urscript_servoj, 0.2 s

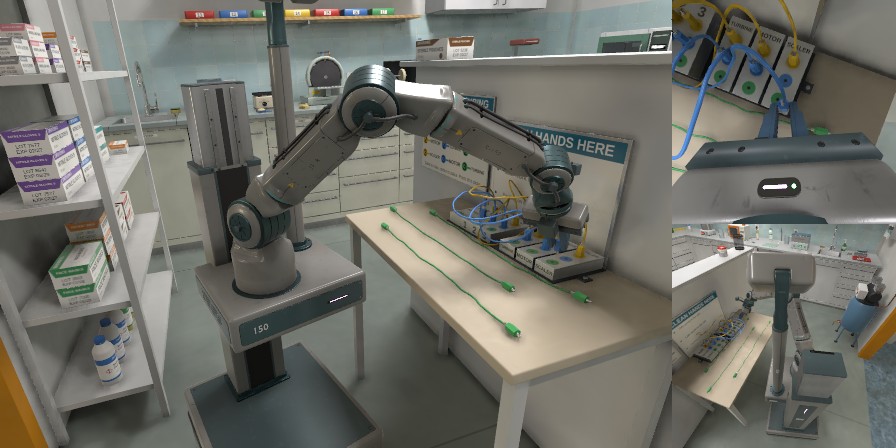R joints -24 43 33 83 7 40 -62, 455 529 802, -10 53 -84, 98 22 1, 16. Torso joints 320. Base. Camera 884 -295 1193, -79 48 -37, 53 84 -5
servoj([-0.4193, 0.7499, 0.5714, 1.4431, 0.1287, 0.6987, -1.0836])
rq_move(219)
set_torso([0.320])
set_base([0.000, 0.000, 0.0000])

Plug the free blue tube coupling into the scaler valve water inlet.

servoj([-0.4278, 0.8100, 0.6114, 1.4224, 0.1714, 0.5984, -1.0822])
rq_move(255)
set_base([0.000, 0.000, -0.0002])
